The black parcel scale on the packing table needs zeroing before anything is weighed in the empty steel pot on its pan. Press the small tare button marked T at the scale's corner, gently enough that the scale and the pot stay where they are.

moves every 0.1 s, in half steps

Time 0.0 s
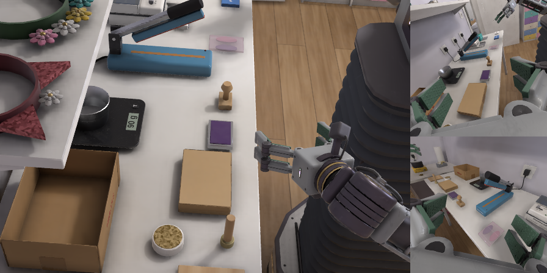C544 R557686597437538433438528574112e676719622 L548678432469532590595505531112e647717390

R502498501 L502498501500500500460
L491500514498496499460
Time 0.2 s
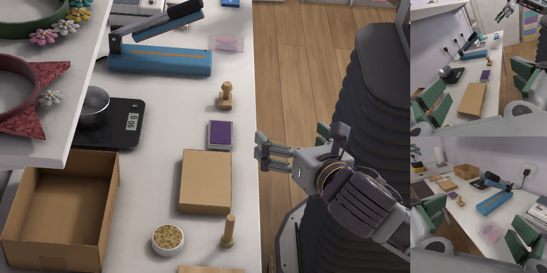C544 R557686597437538433438528574112e676719622 L547678432469532589595505531110e647717390

L472504532495488496460
L452512551492482493460
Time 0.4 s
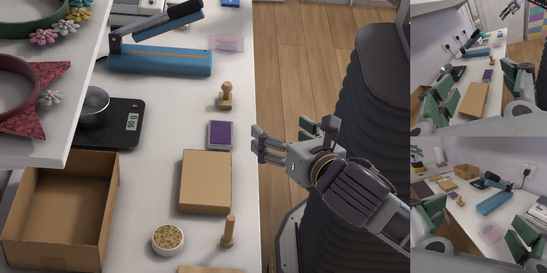C544 R557686597437538433438528574112e676719622 L543679436465535587593504536076e646717389

L438520567491476490460
L431528575489472488460
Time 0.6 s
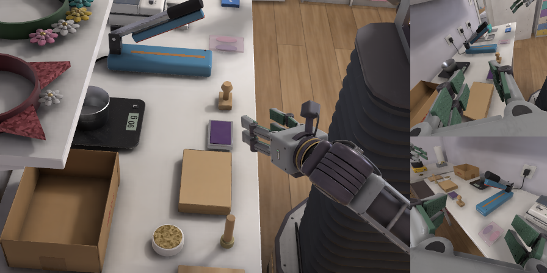C544 R556686597437538433438528574112e676719622 L535683444459540582590501545040e643715387

L433532576489472488460
L434534572489472490470e446480483
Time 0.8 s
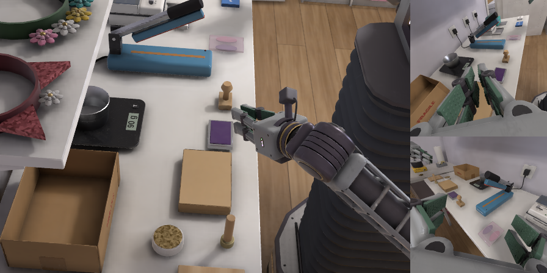C544 R556686597437538433438528574112e676719622 L527687453453546575585499553005e639712384

L438536569489472490500e437484493
L438538567491472490500e431490503
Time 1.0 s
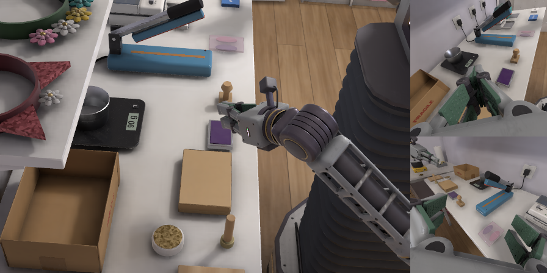C544 R556686597437538433438528574112e676719622 L520692460448551568579498562000e632710383

L438542567491474490500e424500518
L438544567489474490500e417510537
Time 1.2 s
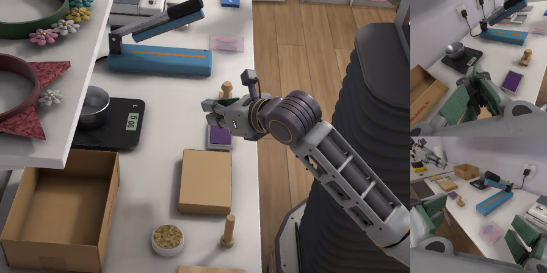C544 R557686597437538433438528574112e676719622 L515695466445555563574497567000e623710384

L436546567489472490500e414520557
L436546569489470490500e415524572
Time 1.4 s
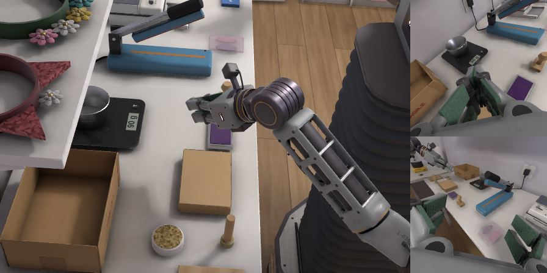C544 R556686597437538433438528574112e676719622 L506703475441561552565498576000e614712390

L435546570489472488500e416524583
L441540566489474490500
